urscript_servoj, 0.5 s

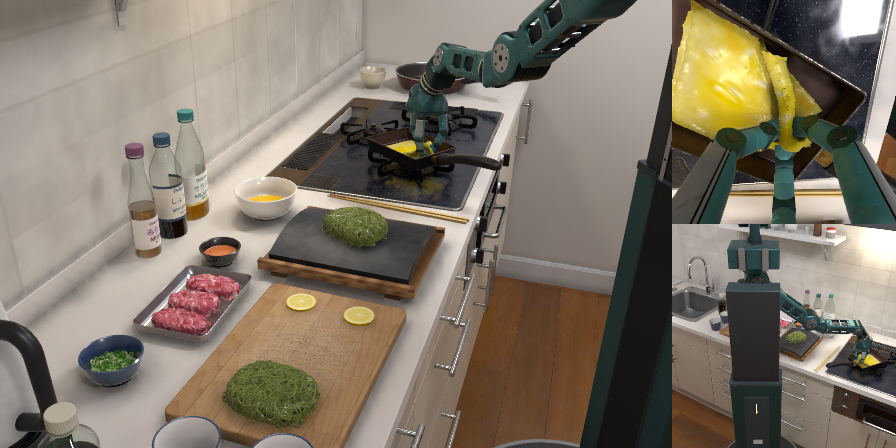R joints 81 43 40 13 -45 159, 184 -576 74, 0 0 -100, -39 92 0, 4, tips 0 -7 153, 10 6 153, -10 6 153. Torso joints 811. Base. Camera 722 943 681, -18 -87 -45, -98 21 0
servoj([1.4224, 0.7540, 0.7026, 0.2305, -0.7854, 2.7790])
rq_move(249)
set_thumb([0.000, -0.007, 0.153])
set_index([0.010, 0.006, 0.153])
set_middle([-0.010, 0.006, 0.153])
set_torso([0.811])
set_base([0.000, 0.000, 0.0000])

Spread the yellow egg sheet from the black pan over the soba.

servoj([1.4235, 0.7569, 1.0437, 0.1947, -1.1325, 2.8472])
rq_move(255)
set_thumb([0.000, 0.004, 0.147])
set_index([-0.002, -0.001, 0.146])
set_middle([0.002, -0.001, 0.146])
set_base([0.000, 0.000, 0.0003])
